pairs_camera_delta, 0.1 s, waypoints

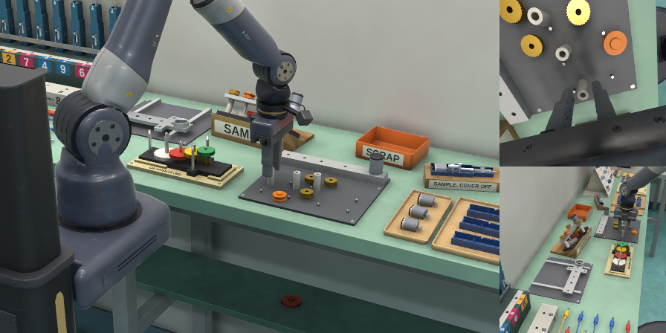R 46 2 1754, -2 91 42, -44 37 -82, 29. Base. Camera 782, 1 -91 -42

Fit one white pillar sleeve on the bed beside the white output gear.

position x=+0 y=+0 z=+1 rotation rx=+0.1 ry=+0.0 rz=+0.0 grip=-29 | base forward=+0 left=+0 turn_left=+0.0
